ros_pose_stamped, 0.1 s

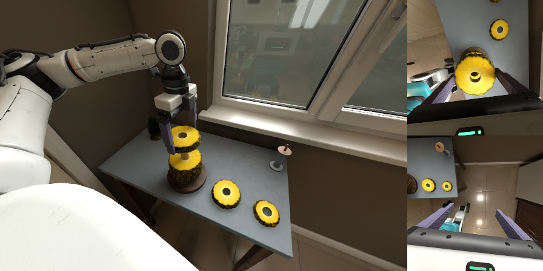R 402 -282 413, 0 0 -100, 0 -100 0, 128. L 396 290 220, 0 0 -100, 100 9 0, 118. Base. Head 33 40. Camera 142 46 523, 65 41 -64, 54 -84 0
right_pose: {position: {x: 0.4025, y: -0.2823, z: 0.4133}, orientation: {x: -1.000, y: 0.001, z: 0.000, w: 0.001}}
right_gripper: {position: 0.1280}
left_pose: {position: {x: 0.3963, y: 0.2905, z: 0.2204}, orientation: {x: -0.674, y: -0.739, z: 0.002, w: 0.001}}
left_gripper: {position: 0.1180}
base: {forward: 0.0000, left: 0.0000, turn_left: 0.000}
head: {pan: 0.568, tilt: 0.699}

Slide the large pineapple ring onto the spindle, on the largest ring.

right_pose: {position: {x: 0.4023, y: -0.2823, z: 0.4133}, orientation: {x: -1.000, y: 0.001, z: 0.000, w: 0.001}}
left_pose: {position: {x: 0.3949, y: 0.2908, z: 0.2094}, orientation: {x: -0.674, y: -0.739, z: 0.002, w: 0.001}}
left_gripper: {position: 0.1162}
